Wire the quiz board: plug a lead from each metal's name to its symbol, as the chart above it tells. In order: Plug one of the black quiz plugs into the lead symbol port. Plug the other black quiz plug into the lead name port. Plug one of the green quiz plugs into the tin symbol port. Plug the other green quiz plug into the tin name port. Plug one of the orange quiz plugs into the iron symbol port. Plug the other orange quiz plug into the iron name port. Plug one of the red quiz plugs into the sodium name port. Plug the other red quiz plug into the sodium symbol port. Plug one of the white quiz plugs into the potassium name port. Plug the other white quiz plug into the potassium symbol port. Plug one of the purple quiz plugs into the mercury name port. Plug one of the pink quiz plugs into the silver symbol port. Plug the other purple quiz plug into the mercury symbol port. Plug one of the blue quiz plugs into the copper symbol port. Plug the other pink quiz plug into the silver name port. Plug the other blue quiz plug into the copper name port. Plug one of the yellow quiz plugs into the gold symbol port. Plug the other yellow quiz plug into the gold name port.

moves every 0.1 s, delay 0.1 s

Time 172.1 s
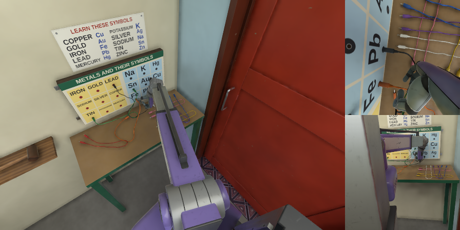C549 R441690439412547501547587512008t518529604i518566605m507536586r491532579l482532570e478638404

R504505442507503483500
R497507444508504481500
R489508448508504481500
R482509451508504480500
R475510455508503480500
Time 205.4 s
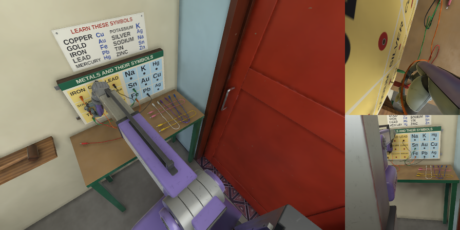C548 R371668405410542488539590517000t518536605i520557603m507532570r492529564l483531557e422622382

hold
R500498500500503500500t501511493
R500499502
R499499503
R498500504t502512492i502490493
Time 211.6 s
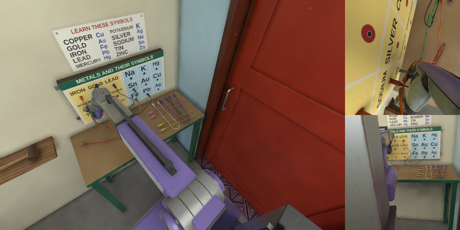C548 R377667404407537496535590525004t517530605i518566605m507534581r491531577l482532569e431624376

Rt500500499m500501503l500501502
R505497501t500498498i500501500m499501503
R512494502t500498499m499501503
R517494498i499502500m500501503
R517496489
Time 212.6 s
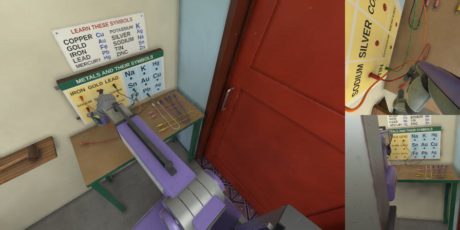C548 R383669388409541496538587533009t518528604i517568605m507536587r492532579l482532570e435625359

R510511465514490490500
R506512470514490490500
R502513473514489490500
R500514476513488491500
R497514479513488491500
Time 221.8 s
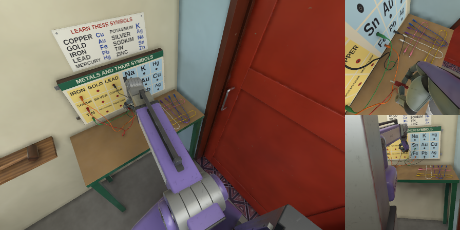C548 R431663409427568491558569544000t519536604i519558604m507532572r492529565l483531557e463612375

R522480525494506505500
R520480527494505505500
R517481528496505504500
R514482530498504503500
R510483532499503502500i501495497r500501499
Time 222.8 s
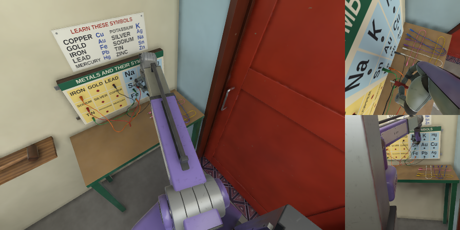C548 R439647439420560494556577532000t519536604i520558604m507532572r492529565l483531558e471600405

R489498519500499500500t501507496i501494496r500500498l501500500
R492499513t501506497m500500498
R495499507t500505498i500496498m500500499
Ri500496498m500500501l500500501
hold
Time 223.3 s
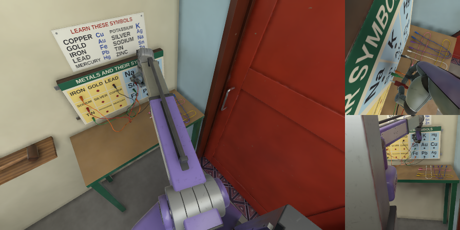C549 R436647445421560493555577532000t519536605i519557604m507532571r492529565l483531557e468600412

Rr499500499
hold
hold
R499499502t501506497i501495497l501500502
R497499504501499500500t501507496i501494496l501500501
R495499506501498500500m500500499l501500500
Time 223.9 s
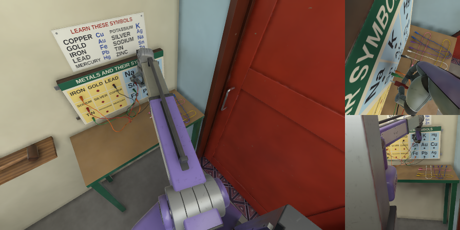C548 R435647445420560493555577532000t519536605i519557604m507532572r492529565l482531558e468600412

R495498506t501508496r500500498
R496498505500499500500m500500498
R497498504l501500500
R498499504i501493496
R498499504
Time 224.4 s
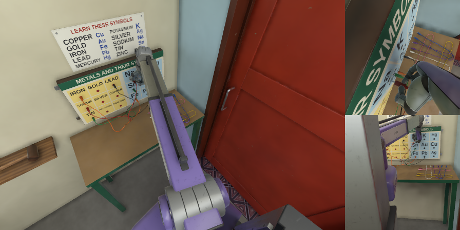C548 R433647448421560492555576534000t519537605i519557603m507532570r492529564l483531557e466600415

hold
hold
hold
hold
R500499500502502502500t501509495
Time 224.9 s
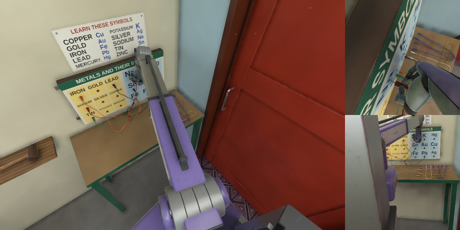C548 R433647449421560492555576534000t519537605i519557603m507532570r492529564l483531557e465600416

R500499501503505503500t502511493i502492495
hold
R500499501i502491495
R499500502501500500500t502513492i501490494
R497500503t502515491i501488493
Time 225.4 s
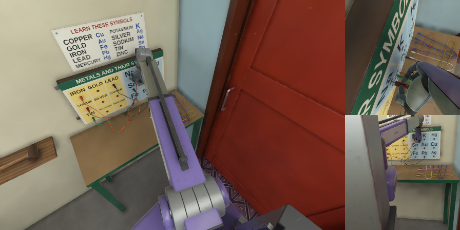C548 R432647450419559497554577534000t519537605i521556603m507532570r492529564l483531557e466600414

R496500504t502517489i501487491
R496499505t503519487i502485489
R497500505t504521485i503484488
R497500505t504522483i504483486
R495500506t505522483
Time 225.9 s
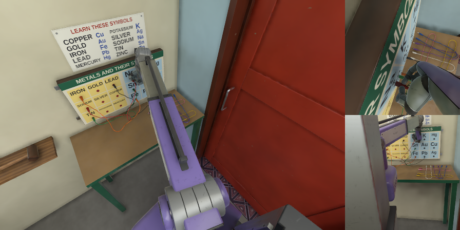C548 R434649455419559497554577535000t517537605i520556603m507532570r492529564l483531557e468603419

R495500507
R494500507
R495501507
R496500505
hold
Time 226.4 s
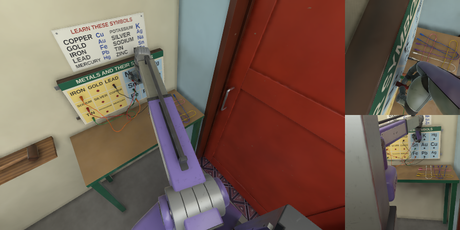C548 R433648456419559497554577535000t517538604i519556603m507532570r492529564l483531557e467603421

Rt504521484i504482486
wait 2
R499500501
R502499498t504517489i503486490
R502499497t501506497i501495497r500500499
Rt499500500i500501500r501500500l501500500
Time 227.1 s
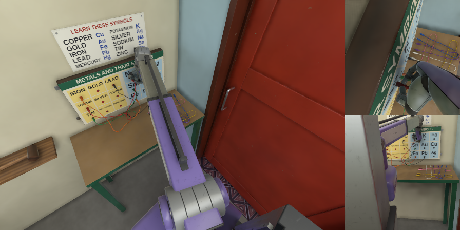C548 R431646452419558498554577535000t516538605i519557603m507532570r492529564l483531557e464600416

Rt499499499r499500500l499500500
Rt500499500i500501500r499500500l499500500
Rt500499499i500501500r499500500l500500501
Rt500496501i499503501l501500500
Rt499492500i498508502m500501505r500500503l501500502
Rt501493500i498508502m500502510r500501506l501499506
Rt501497499i499505501m499502511l500501507
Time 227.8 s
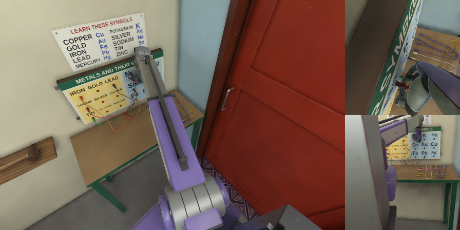C548 R431646452419559497554577534002t516531605i518563605m507533572r492529566l482530558e464600416

R502498500i500501500m500500507l500501505
R507494501t501499500i500501500m500501506r500501503l500503506
R513491500m500501504r500501503l500501507
R517492492500501500500i500502500l500501506
R519497482500502500500t500499500m499501503r499501503l500500504
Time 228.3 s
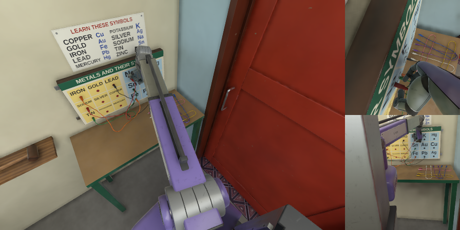C548 R434644452419559497554577534007t517528604i518567605m507534584r492531574l482532567e468598415

R525503468501503499500m500501502r499501503
R532508460503504497500m500501502l501501502
R537514457506506493500m500501501r500500502
R538521460508508489500m500501501
R536529467509509486500
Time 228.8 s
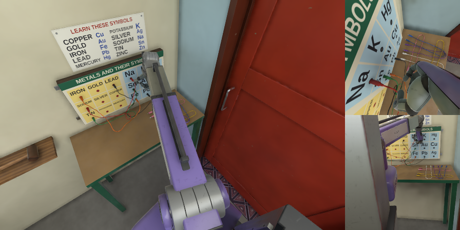C548 R448648436423563506561572534009t517527604i518568605m506536586r491532578l482532571e477603393

R535536474509509483500
R531541483509507481500
R528546490508505480500
R524551497508504480500
R520553504508502480500
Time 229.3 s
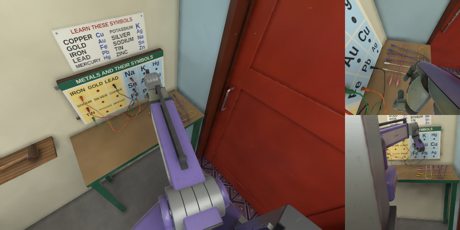C548 R464668427444579524582546535010t517527604i518568605m507536587r491532578l482532571e476620377

R514554511509500479500
R509554518509498479500
R502551524509495481500
R496546529509494483500
R490538530507494487500
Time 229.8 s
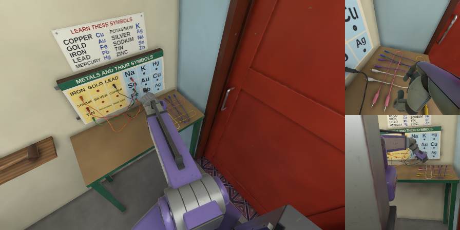C548 R470693435470589535590513542010t517527604i518568605m507536587r491532578l482532571e468644380

R487529530505496491500
R486519525502497496500
R487512520
R493505511
hold
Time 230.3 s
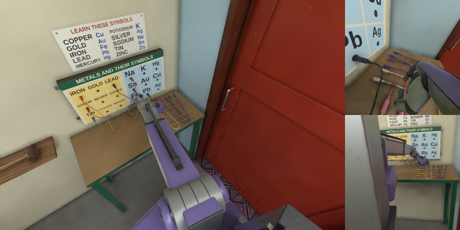C548 R464705447478590538588502547010t517527604i518568605m507536587r491532578l482532571e462654389

hold
hold
R499503509t500502499i500498499
R497507517499500501500t500504498i500496498m500500498r500499498l501500499
R496510524498500502500t500501499i500499499m499500500r500500499l501500500
R496510523t500503499i500497499m500499498r500499498l501500499
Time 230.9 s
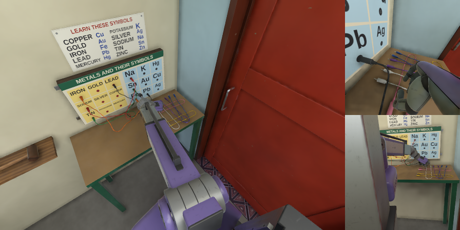C548 R463707451477590537588503547006t517530603i518566604m507536586r491531578l482532570e461656395

R496510523499500502500t500499501i500501501m500500501r500500501l500500501
R495510522499500502500
R493511521r500500501
R491513517500500501500
R492514512
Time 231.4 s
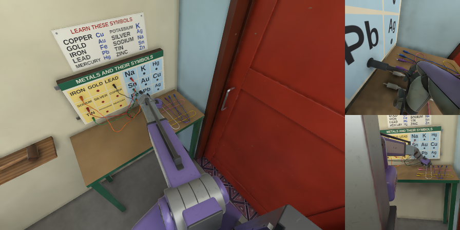C548 R461712462475590536588506547007t517529604i518566605m506536586r492531578l481532571e458661406

R495513506
R498511502
R500508500
R500507500
Rt500503500i499499502
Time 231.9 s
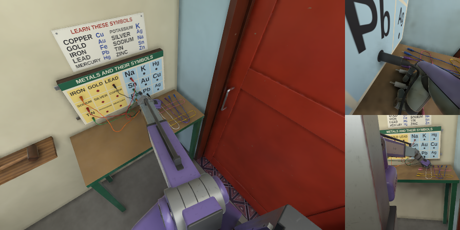C548 R462719469474590536588506547006t517529604i519565603m506536586r492531578l481532571e460666412

Rt500505500i499498502
hold
Rt500504500i500498502
Ri500498502
Ri500497502
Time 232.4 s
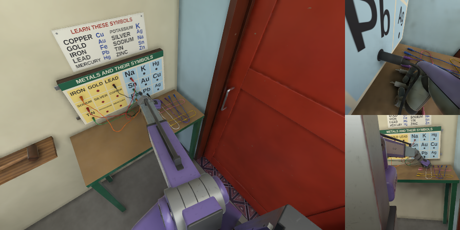C548 R462719469474590536588506547001t518533603i519562602m506536586r492531578l481532571e460666412

Rt499503501
Rt499503501i500497501
Rt499500500i500500501r500500499
Rt499504498i500497499m500500498r500500497l501500498
Rt500508496i501494497m500498496r500499496l502499496
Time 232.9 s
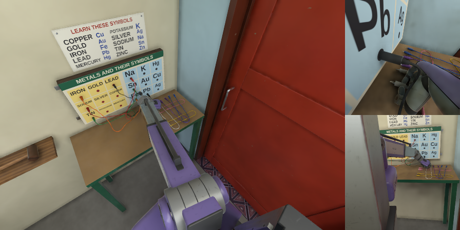C548 R462719469474590536588506547000t519534603i519558603m506536586r492531578l481532571e460666412

Rt500509497i501493497m500498496r500499496
Rt500508497m500498496r500499496l502500496
Ri501493497m500498496r500499496l502500496
Rm500499496r500499496
Rt499508496i501492497m500499496r500499496l501499496
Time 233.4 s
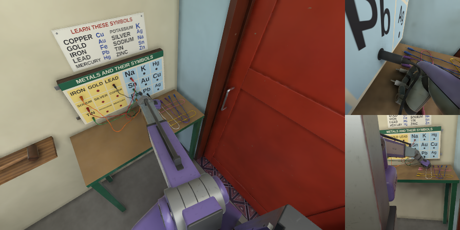C548 R462719469474590536588506547000t519537603i519558602m507533581r492530573l483531564e460666412

Rm500499496r500499496l500499496
Rm500499496r500499496
Rm500499496r500499496l500500497
Rm500499496r500499496
hold
Rm500500497r500500497l501501498
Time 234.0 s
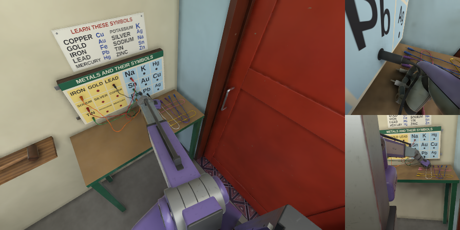C548 R462719469474590536588506547000t519537603i519558602m507532573r492528566l483530558e460666412

R501501500
R501498500
R501494500t500508496m500501498r500501498
R503491497
R506487492t500507496i501493496r499501498
R509486487t500504498i501495498
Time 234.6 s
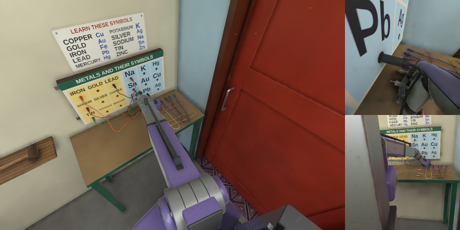C548 R459715464474590536588506547000t518537604i519558603m507533570r492529564l484531556e458662407

R510488485i501496498m500500501l500500502
R511490483t500505497i501495497r500500499
R513490477500501501500t500506497i501494497
R513488471499502502500t500507496i501493496l501500501
R511488466498502503500t500508495i501492496
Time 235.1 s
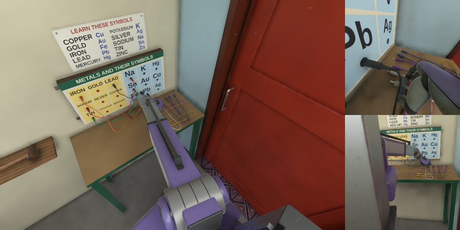C548 R464709455474589536588507546000t518536604i519558603m507533571r492529564l483531557e463657397

R506488465497502505500t500506496i501494497m500500499l501500500
R499490465496503508500t501504497i501496498
R493491465495503510500t501505497i501495498m500500501l500500501
R488493466494503510500t500506496i501494497m500500501
R484494468494502510500t500507496i501493496
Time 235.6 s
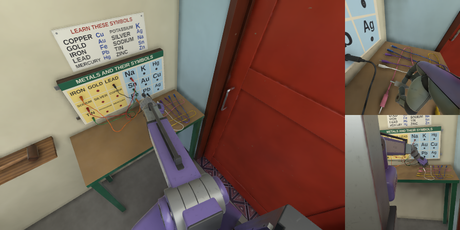C548 R464704439465588533589520542000t518536604i519558604m507533570r492529564l483531557e467650384

R481494470493501510500t500508495m500500499
R478495472493500510500t501509495i502492495l501500500
R477495473493499509500t501510494i502491495
R476496474494499509500
R475495474494499509500
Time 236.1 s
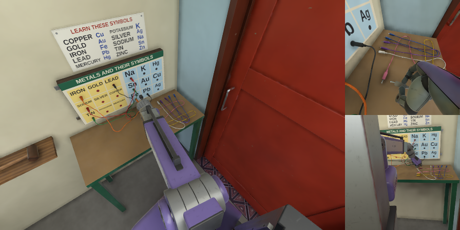C548 R454702425452584525585537538000t517536605i520557603m507533570r492529564l483531557e464645375

R474495475494498509500
R474495476493498508500
R473495477493498508500
R472494477493498509500
R472494478494498509500
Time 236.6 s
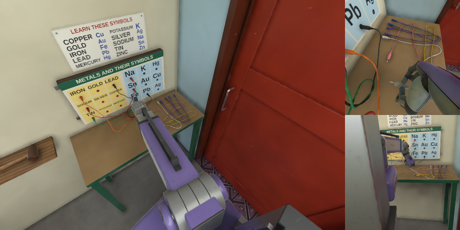C548 R440700413441579515578552535000t517536605i520557603m507533570r492529564l483531557e460642369

R472494479493497509500
R471494481493497509500
R470493483493497509500
R469493485493498509500
R468492487492498509500
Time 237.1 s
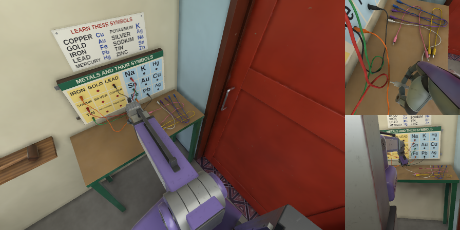C548 R425697403429571505568566532000t517536605i520557603m507533570r492529564l483531557e454639367

R466492491493497508500
R466492497495496507500
R466493503497496505500
R466493509499496503500t501509495
R467494516501497502500t501508496i500494497
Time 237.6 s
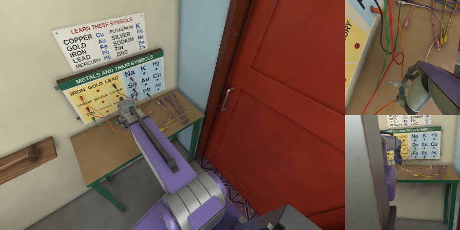C548 R409693401422563496559575529000t517536605i520557603m507533570r492529564l483531557e444637371

R470495521t501505497i500496498
R474497523501499501500m500500501l501500501
R479498522501499501500t501507496i501495497
R483498520
R488498516t501505497i501496498
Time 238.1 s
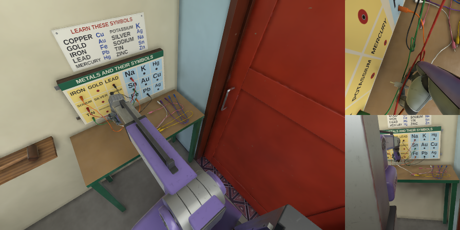C548 R395692411422562494557576531000t517536605i519557603m507533571r492529564l483531557e433637382

R492499511m500500501l501500502
R497499506
Rm500500501r499501500
hold
hold
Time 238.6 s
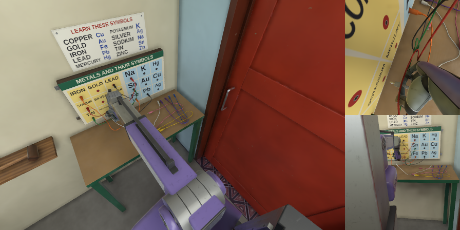C548 R392691415421562494557576532000t517536605i520557604m507533572r492529565l483531558e431637385

R499499502500501500500t501507496i500495497m500500501
R497498504499503499500t501508495i500493496m500500499r500500498l500500501
R496498506498504499500l501500500
R497498506497504498500
R497498505m500500499r500500498
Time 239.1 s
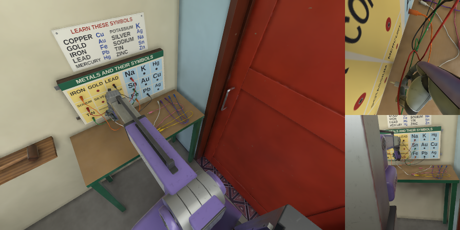C548 R391691417422562496559576528000t517536605i519557603m507532571r492529565l483531558e429636387

R497498504
R497499504
R498499504
hold
Rt502509495
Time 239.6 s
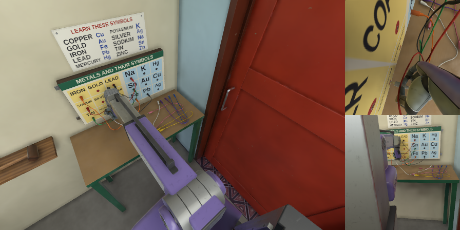C548 R390691419423563496560575526000t517536605i519557603m507533570r492529565l483531557e427636389

Rt502510494i502492495
Rt502512493i502490494
Rt502513492i502489493
Rt503515490i502488492
R502499498t502513492i500490494m500500499l500500499
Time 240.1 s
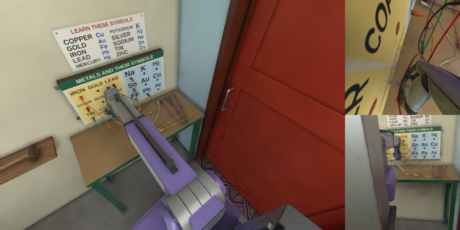C548 R390691419422563496560575526000t517537605i521556603m507533570r492529565l483531557e427636389

R504499495t502508495i500494497r499500498
R504500495
hold
R501499499r500500499l501500501
hold
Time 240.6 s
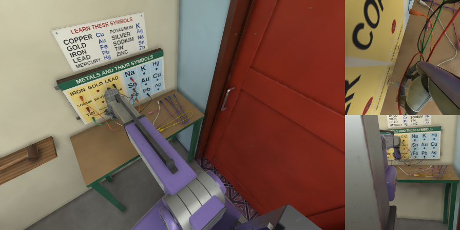C548 R391691417422563496560575526000t517536605i520556603m507533570r492529564l483531556e428636388

hold
hold
R501497500
R501496501
R501496502
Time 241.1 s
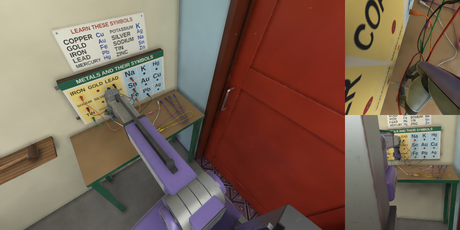C548 R391690418422563496560575526000t517536605i520556603m507533570r492529564l483531556e428636388

R500498502
R499499503
R498499503
hold
R500499501
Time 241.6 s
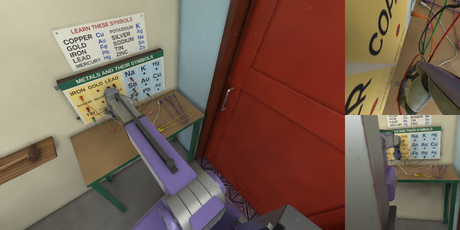C548 R390690419423563496560575526000t517536605i520556603m507533570r492529564l483531556e427635389

hold
hold
hold
hold
R500500500504501503500t502511493i501492495
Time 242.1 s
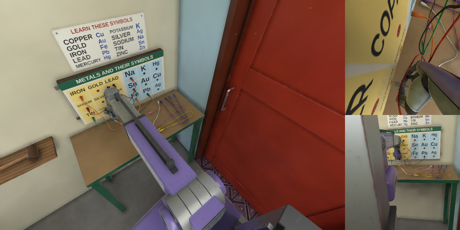C548 R390690419422563496560575526000t517536605i520556603m507533570r492529564l483531556e427635390

R499502500507501505500i501491495
R499501500506501505500
hold
R499500502t501510494i498494496
R499500503t501508497i498496498
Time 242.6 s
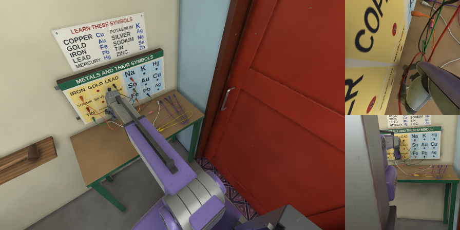C548 R389691420419559501557577531000t517542602i523551601m507533570r492529564l483531556e429637387

R498500504t502510495i499494496
R498499504t502509495i500493495
R497499504
R498498504t502511493i502490493
R498499503t503513492i502489492
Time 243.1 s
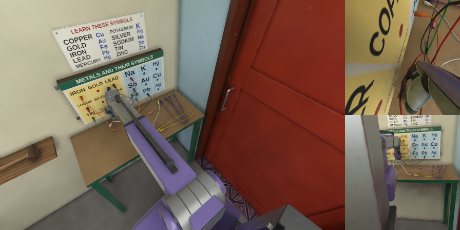C548 R388691422419559501557577531000t516543602i521552601m507532570r492529564l483531556e428638389

Rt503508495i501493495l501500500
R500499500
Rt503508495
hold
R501499499
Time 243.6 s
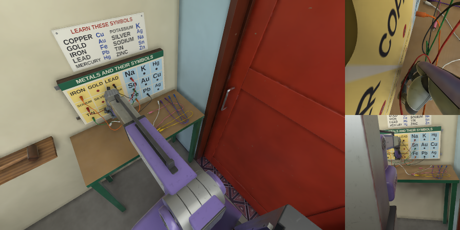C548 R387691422419559501557577531000t516543603i520552602m507532570r492529564l483531556e427638389

R502500498l500500501
Rt502505497i501496497m500500503r500500502l500500502
Rt501497500i499504501m500502506r500499506l500500509
Rt501491500i498512503m499502513r499502508l500501512
Rt501490501i498513503m499502509r499501507l500501509
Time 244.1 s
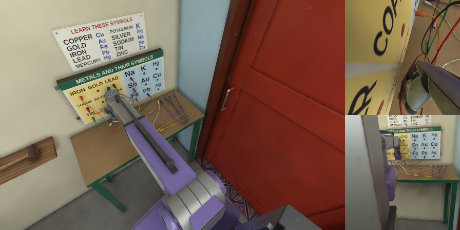C548 R388691422419559501557577531000t517540603i519556603m507534575r492529570l482531563e427638389

Rt500491502m500501506r499501504
Rm500501503r500501503l500501502
Rm500501503r500501503l500501502
R501498500t500498500m500501503r500501503l500501502
R506495501t500497500i499502501m500501503r500501503l500501502
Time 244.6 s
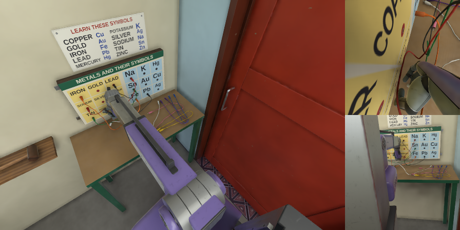C548 R388691422419559501557577531004t517531604i518565605m506535584r492531576l482532568e428638389

R512491501m500501503
R517491494l500500502
R518494485t500499500i500501500
R513498484
hold
